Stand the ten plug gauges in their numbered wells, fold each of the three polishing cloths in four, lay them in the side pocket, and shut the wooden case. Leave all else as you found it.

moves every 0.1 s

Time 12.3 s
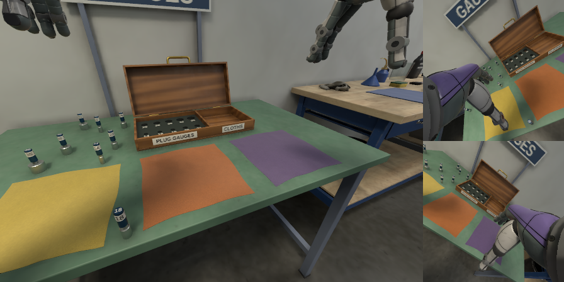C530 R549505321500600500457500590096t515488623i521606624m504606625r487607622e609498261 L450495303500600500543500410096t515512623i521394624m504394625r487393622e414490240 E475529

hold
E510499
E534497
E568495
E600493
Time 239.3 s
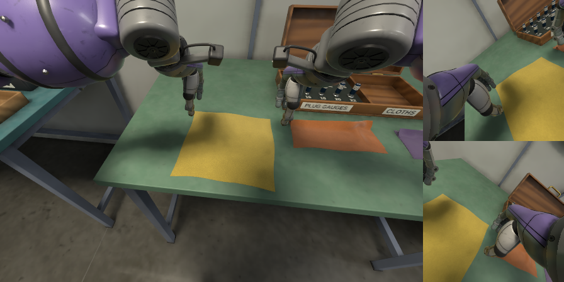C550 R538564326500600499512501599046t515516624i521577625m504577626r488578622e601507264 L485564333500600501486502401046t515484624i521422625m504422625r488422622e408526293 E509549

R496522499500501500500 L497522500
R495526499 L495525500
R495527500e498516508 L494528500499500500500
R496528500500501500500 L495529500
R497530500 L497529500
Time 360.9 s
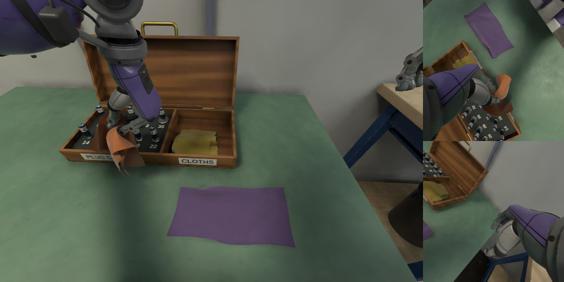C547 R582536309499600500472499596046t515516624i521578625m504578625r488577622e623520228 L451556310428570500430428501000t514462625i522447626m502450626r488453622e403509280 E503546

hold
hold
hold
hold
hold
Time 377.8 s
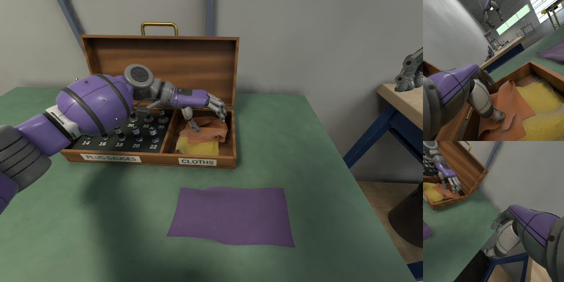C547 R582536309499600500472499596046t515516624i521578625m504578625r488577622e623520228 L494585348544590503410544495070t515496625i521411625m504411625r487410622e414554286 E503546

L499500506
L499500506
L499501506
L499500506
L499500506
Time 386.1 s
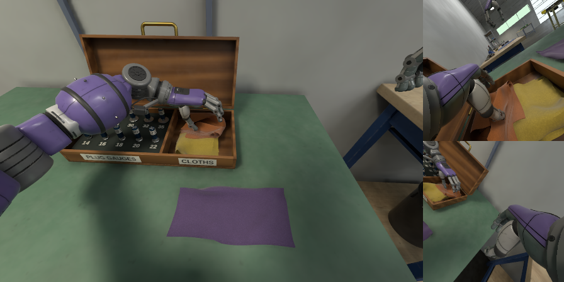C547 R582536309499600500472499596046t515516624i521578625m504578625r488577622e623520228 L492586349544590503410544495070t515496625i521411625m504411625r487410622e414554286 E503546

L500500494
L500500494
L500499494
L501499495
L501500495
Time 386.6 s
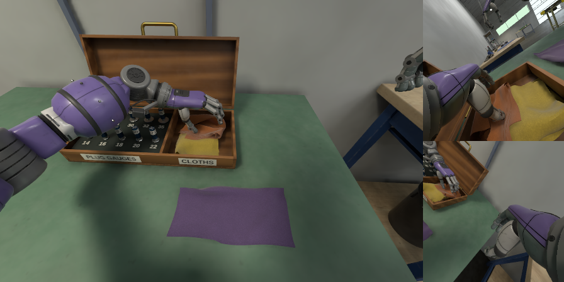C547 R582536309499600500472499596046t515516624i521578625m504578625r488577622e623520228 L492585347544590502410544495070t515496625i521411625m504411625r487410622e412555285 E503546

L501500494
L500500494
L500500494
L501500494
L501500494
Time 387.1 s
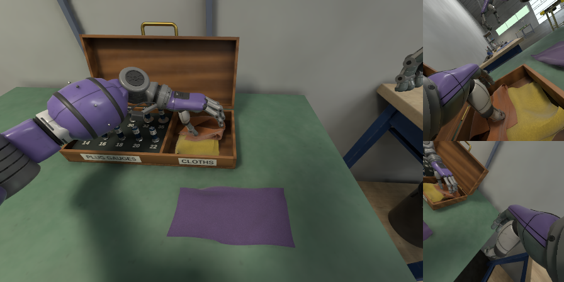C547 R582536309499600500472499596046t515516624i521578625m504578625r488577622e623520228 L493585343544590502410544495070t515496625i521411625m504411625r487410622e410555283 E503546

L500500494
L500500494
L501499495
L501499495
L501500494e495496498
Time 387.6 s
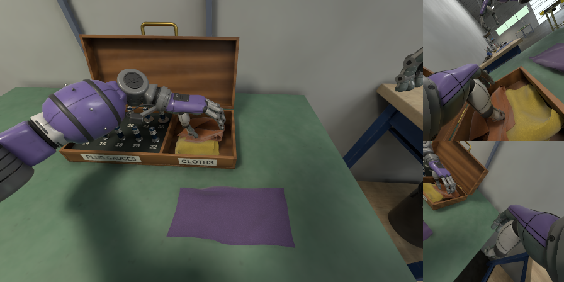C547 R582536309499600500472499596046t515516624i521578625m504578625r488577622e623520228 L493585340544590502410544495070t515496624i521411625m504411625r487410622e408556282 E503546

L501500494e495496498
L500499495
hold
hold
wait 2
L501499499500499501500
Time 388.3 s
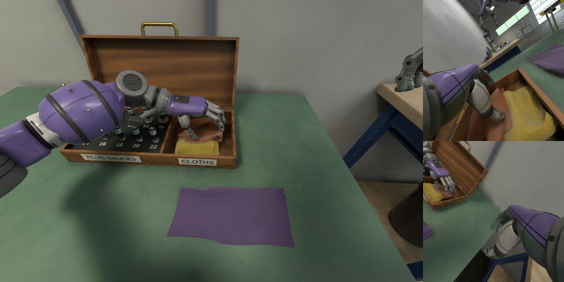C547 R582536309499600500472499596046t515516624i521578625m504578625r488577622e623520228 L493585339544590502410544495070t515496624i521411625m504411625r487410622e406555281 E503546

L501498499
L500497500
L499497501500499500500
L500496500500498501500
L500496500
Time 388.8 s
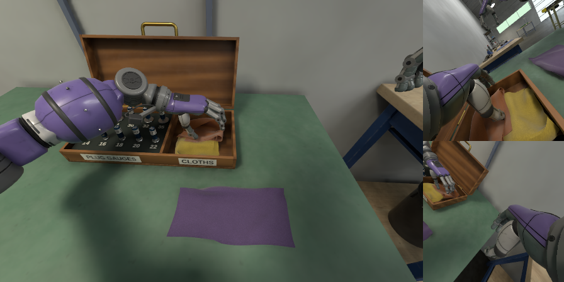C547 R582536309499600500472499596046t515516624i521578625m504578625r488577622e623520228 L494584339542590503410543493070t515496624i521411625m504411625r487410622e406553281 E503546

L500496500500499501500t500497500i500503500m500503500r500502500
L500497500t500492500i500509500m500508500r500508500
L500497500500499500500t500488500i500513500m500512500r500512500
L500497500500499501500t500489500i500512500m500512500r500512500
L500496500500499501500t500490500i500512500m500512500r500512500
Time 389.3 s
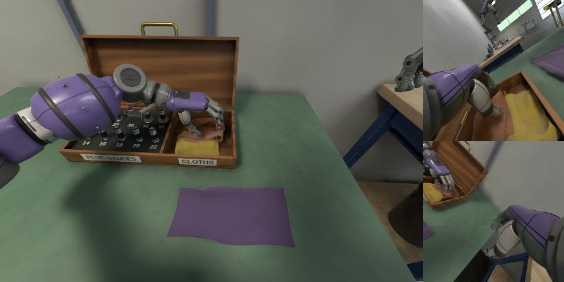C547 R582536309499600500472499596046t515516624i521578625m504578625r488577622e623520228 L493582339541591504409541491044t515484625i521425625m504424625r487423622e405552281 E503546

L500497501500499501500t500490500i500512500m500512500r500512500
L499497501500498501500t500491500i500510500m500511500r500511500
L499497501500494501500t500490500i500505500m500506500r500506500
L499497500499489502500t500497499i500502499m500502499r500503500
L499497500498485503500t501488497i500508498m500505499
